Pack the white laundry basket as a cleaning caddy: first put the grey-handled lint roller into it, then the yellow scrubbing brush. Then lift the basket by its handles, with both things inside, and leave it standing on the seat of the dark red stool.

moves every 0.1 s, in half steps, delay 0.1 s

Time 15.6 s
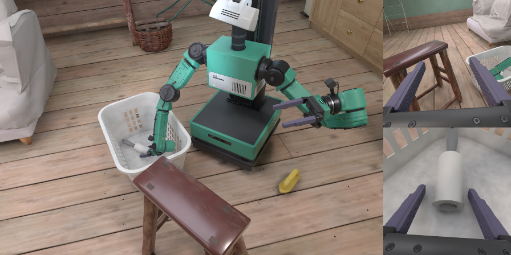C544 R408800513430560539550502586077e458700525 L561645409402514489489502599080e623693461

hold
R498468501500498500500 L512534511509504495477
R497438499 L526572521518508490500
R496422499 L530590526521508489500
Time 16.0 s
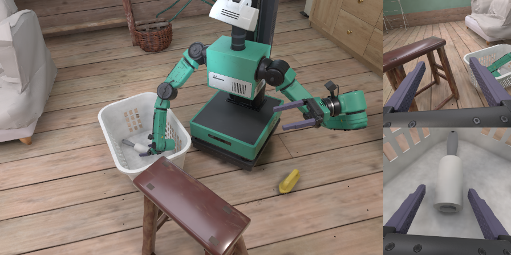C544 R408797513430560538550502587077e455698527 L562649410402516491490500600080e623694462

R493418498500498500500 L528596528523506486500
R493416498 L529596530520504485500
R491416499500498500500 L529596530518502484500e514514554
R489418497498496501500 L529596530515500482500e525502561
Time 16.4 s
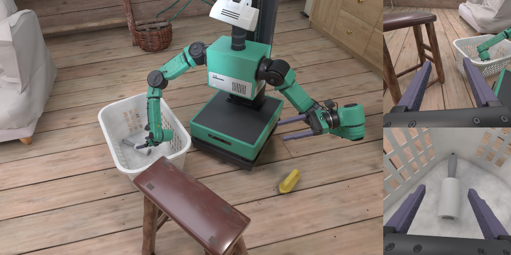C544 R407777513430561537548503588077e444686535 L569672417404527498493483598057e623701472

R486418496498494501500 L532592532513500483500e529492566
R484418495500494500500 L534592531511498484500e520496565
R482418496500492500500 L536592532511494484500e515494564
R479418494497490499500 L536592532509492482500e514490567
